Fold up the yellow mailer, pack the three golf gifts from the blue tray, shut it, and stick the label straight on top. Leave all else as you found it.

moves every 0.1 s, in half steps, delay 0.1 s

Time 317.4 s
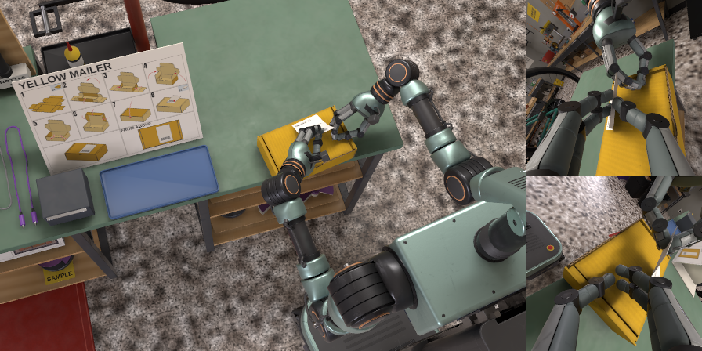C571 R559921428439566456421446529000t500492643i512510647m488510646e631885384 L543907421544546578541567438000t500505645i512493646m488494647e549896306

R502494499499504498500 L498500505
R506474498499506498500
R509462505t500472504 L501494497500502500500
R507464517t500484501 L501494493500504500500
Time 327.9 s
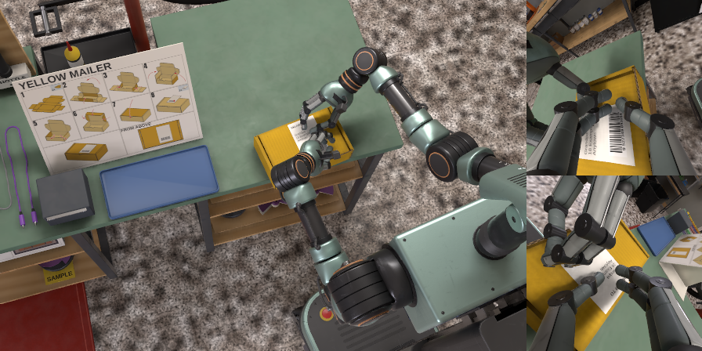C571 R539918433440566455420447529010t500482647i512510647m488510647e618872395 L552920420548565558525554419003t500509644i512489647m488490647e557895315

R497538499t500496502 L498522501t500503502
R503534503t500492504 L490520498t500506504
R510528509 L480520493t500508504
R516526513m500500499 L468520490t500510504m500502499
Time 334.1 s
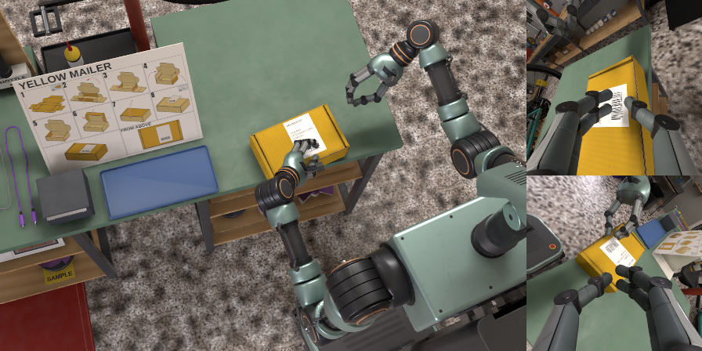C571 R567897443438566458422447532004t500489646i512510647m488509647e635879398 L540915412544553572532566432011t500517648i512490647m488490647e545896297

L495498457533488497500
L499504457532488499500
L509516459531492507500
L517526463527496513500
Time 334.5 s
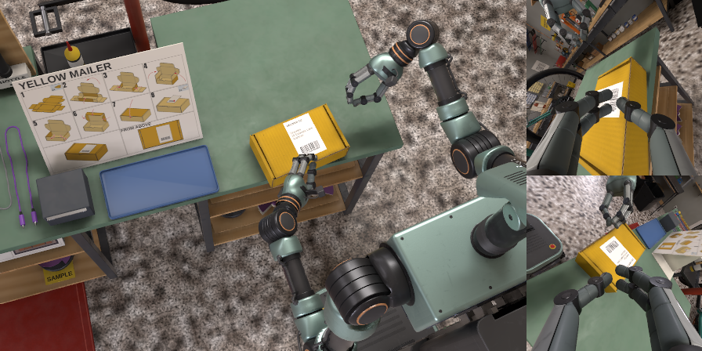C571 R567897443438566458422447532004t500489646i512510647m488509647e635879398 L540916403538535585536579451004t500511645i512490647m488490647e546892279

L519530464525496513500
L514540472525496513500
L505558487525496513500
L497562503522496510500
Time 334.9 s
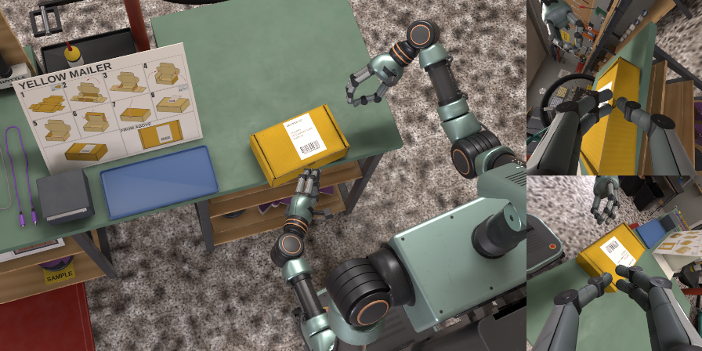C571 R567897443438566458422447532004t500489646i512510647m488509647e635879398 L542924398532523592529590467004t500511645i512490647m488490647e553890274

L493540514511498506500
L492518518
L491502521
L491500521
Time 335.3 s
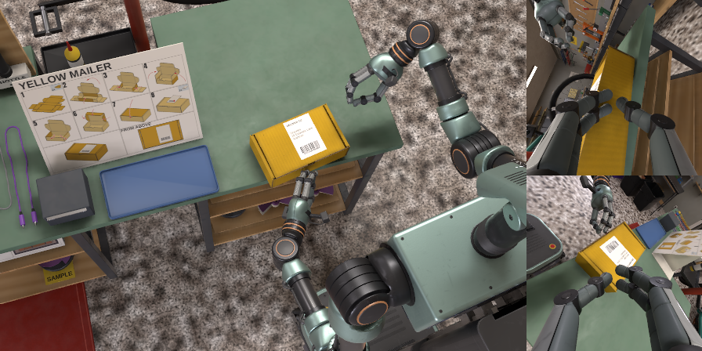C571 R567898443438566458422447532004t500489646i512510647m488509647e635879398 L541930402531519593527592472004t500511645i512490647m488490647e553892279

L490498524
L490498524
L489498526
L490498524m500499500
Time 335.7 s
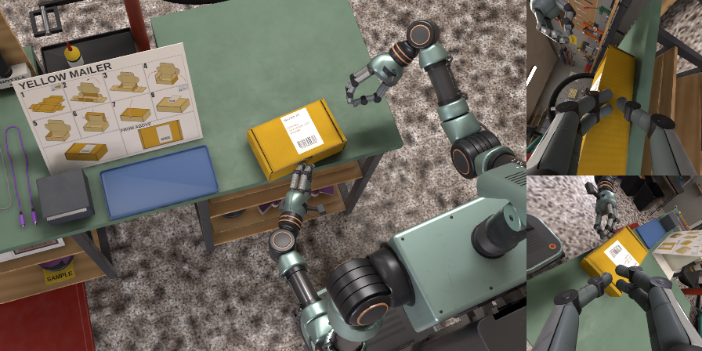C571 R567898443438566458422447532004t500489646i512510647m488509647e635879398 L538930407531519593527592472004t500511645i512490647m488491647e551893284

L491498519
L494498511
hold
L500500500
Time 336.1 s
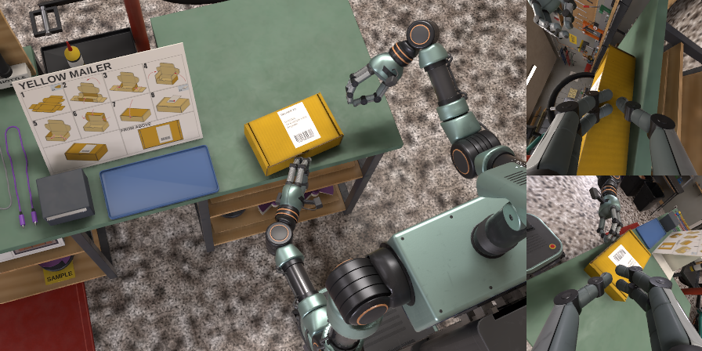C571 R567898443438566458422447532004t500489646i512510647m488509647e635879398 L537930410531519593527592472004t500511645i512490647m488490646e550894286

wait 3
L501498497
L502496495
L504496494
hold
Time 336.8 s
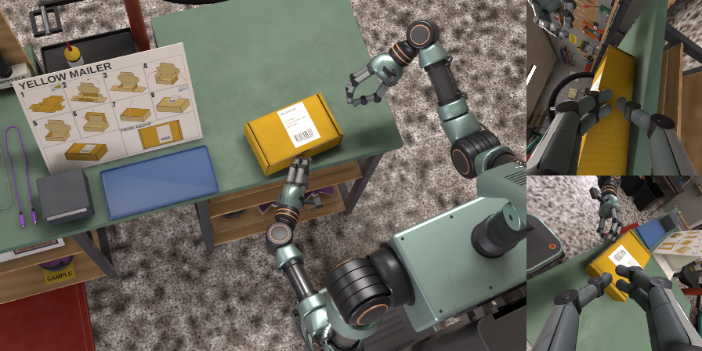C571 R567898443438566458422447532004t500489646i512510647m488509647e635879398 L537930410531519593527592472004t500511645i512490647m488490646e550894286

hold
hold
R504496500t500495500i500506500m500506500 L504494488t500506500i500494500m500494500
R510496502t500486500i500514500m500515500 L507490475t500515500i500486500m500485500
R516492506t500479500i500520500m500520500 L509478464t500522500i500480500m500480500
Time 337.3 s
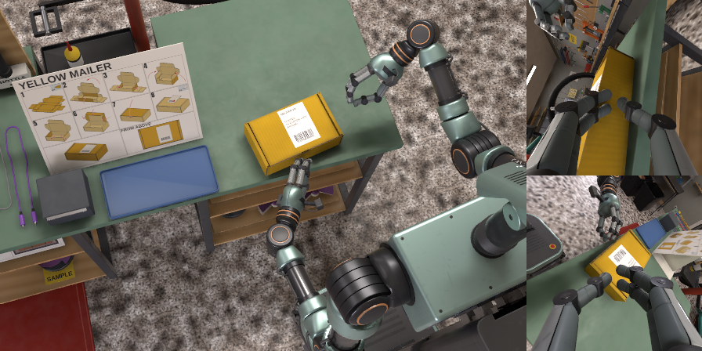C571 R568897444438566458422447532014t500484646i512515647m488515647e636879398 L538929407531519593527592472015t500517645i512485647m488485646e550893283

R518490508t500477500i500522500m500522500 L505466461t500522500i500478500m500478500
R522490510i500517500m500516500 L498450460m500484500
R522490512i500510500m500510500 L489434459
R522490512 L482424462
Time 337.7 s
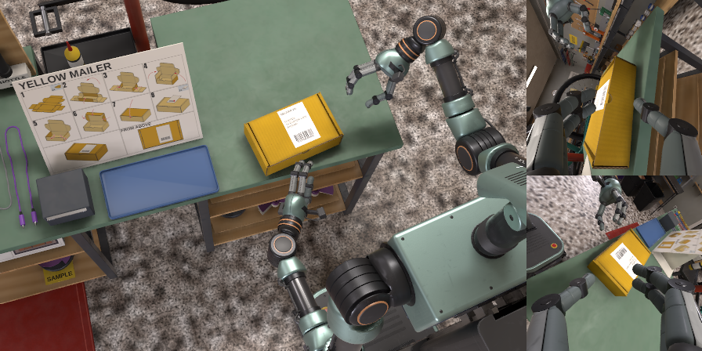C571 R572896446438566458422447532057t500462646i512536647m488536647e639878400 L537919399531519593527592472057t500538645i512464647m488464647e548890273

R522490510 L477418466
R519492509 L474416470
R516492508 L477420475
R510494504 L483438481
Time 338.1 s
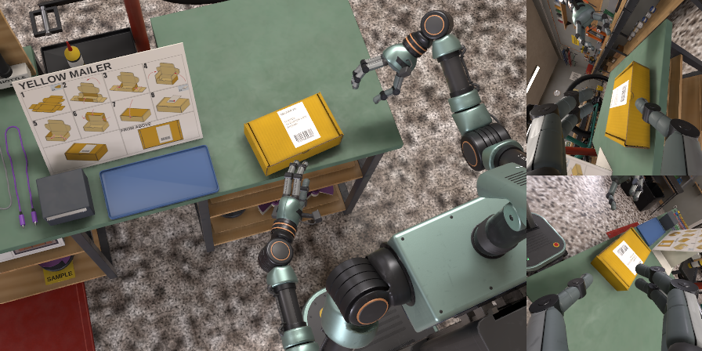C571 R576894449438566458422447532059t500461646i512538647m488537647e642877403 L532902393531520593527592471059t500539645i512463646m488462646e532881262

R508496503 L488456488
L494472492
L498484496
hold
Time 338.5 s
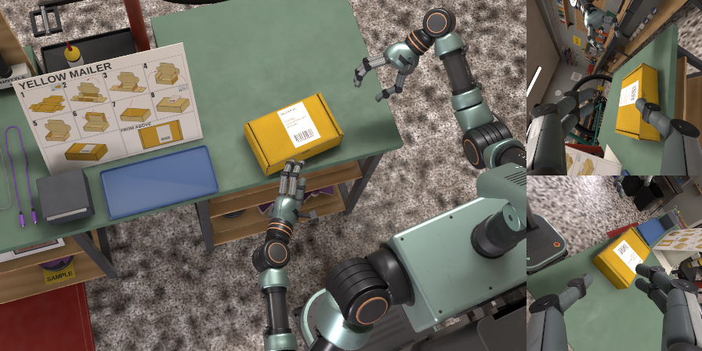C571 R577894449438566458422447532059t500461646i512538647m488538647e642877403 L530896391531519593527592472059t500539645i512463646m488462646e523876258

hold
hold
hold
hold
R505496496
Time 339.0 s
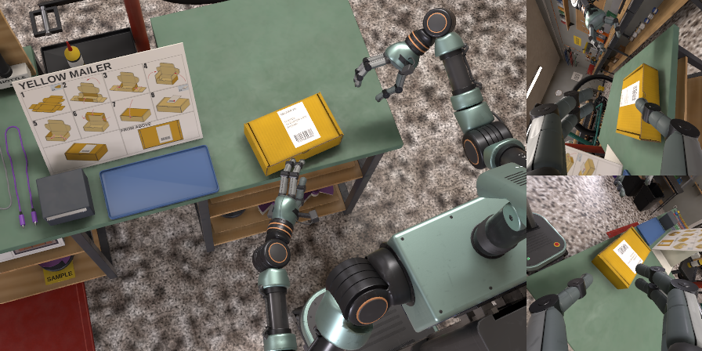C571 R577894449438566458422447532059t500461646i512538647m488538647e642877403 L530896391531519593527592472059t500539645i512463646m488462646e523876258

R506496493
hold
R503498497
hold
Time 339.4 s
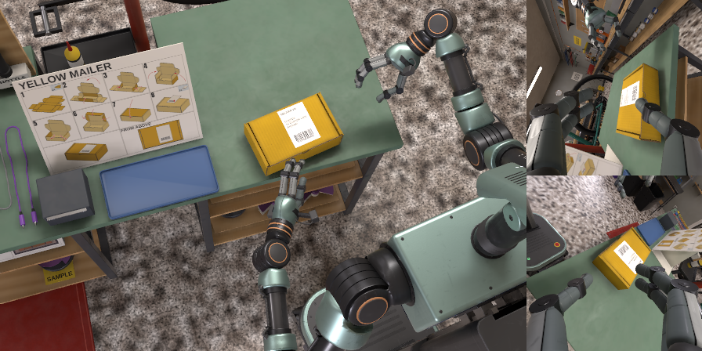C571 R577893449438566458422447532059t500461646i512538647m488538647e643877403 L530896391531519593527592472059t500539645i512463646m488462646e523876258

hold
hold
hold
hold
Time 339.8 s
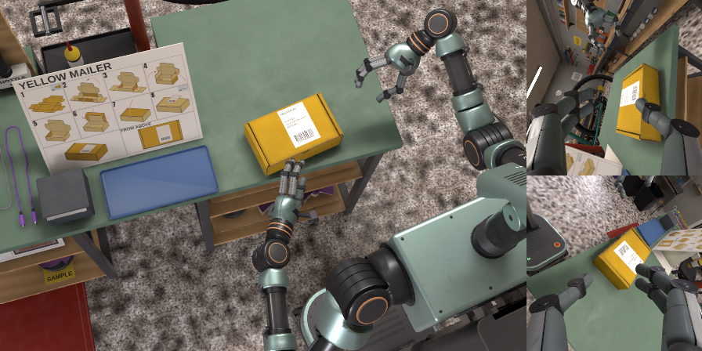C571 R577893449438566458422447532059t500461646i512538647m488538647e643877403 L530896391531519593527592472059t500539645i512463646m488462646e523876258

hold
hold
hold
hold
